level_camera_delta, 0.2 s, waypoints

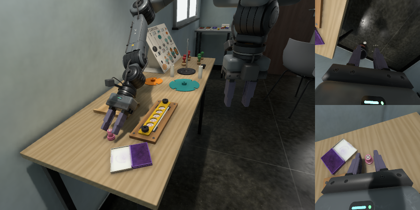R -176 366 471, -38 61 -70, -88 0 47, 36. L 211 242 420, 0 100 0, 100 0 -6, 38. Base. Camera 408, -2 51 86, 100 4 0

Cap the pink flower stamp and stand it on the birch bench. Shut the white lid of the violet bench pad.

R503478507500500500500 L500500500500500500500 B500500500
